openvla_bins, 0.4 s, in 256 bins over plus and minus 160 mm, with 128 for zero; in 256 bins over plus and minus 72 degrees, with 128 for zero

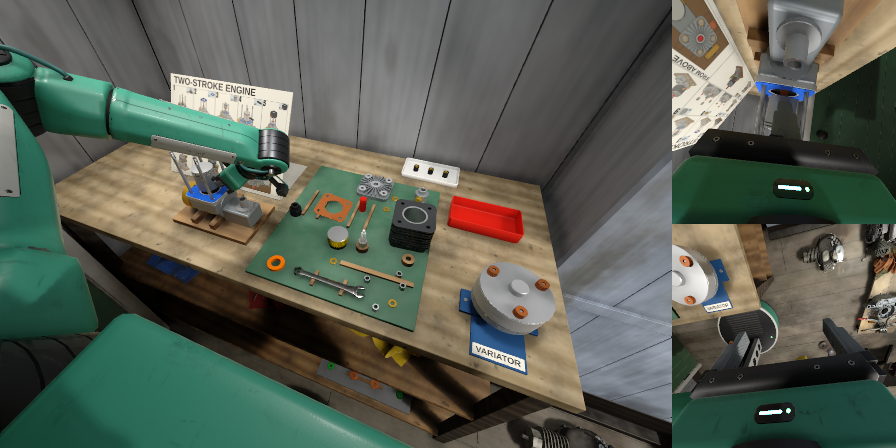R 520 143 270, 0 69 73, 93 27 -26, 110. L -287 -106 675, -76 19 62, -37 67 -64, 0. Base. Head 22 46. Camera 549, 0 -69 -73

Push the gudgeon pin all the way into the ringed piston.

128 128 128 128 128 128 255 122 126 130 128 128 128 0 128 128 128 128 128
